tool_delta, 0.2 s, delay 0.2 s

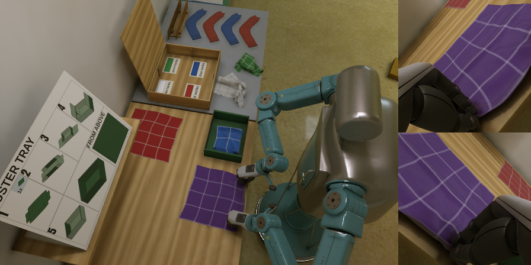R 196 1228 497, 4 100 -1, -98 4 21, 0, tips 15 40 125, 21 49 125, 6 47 126. L 148 1230 314, 2 100 -1, 92 -3 -38, 0, tips 15 -39 125, 20 -52 126, 4 -48 126. Base. Camera 1256, 0 85 52, 100 0 0

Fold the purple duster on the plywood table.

R499510479502500500500t503533485i497480490m499490494 L498488478498501498500t504467485i499521490m501511493 B500500500
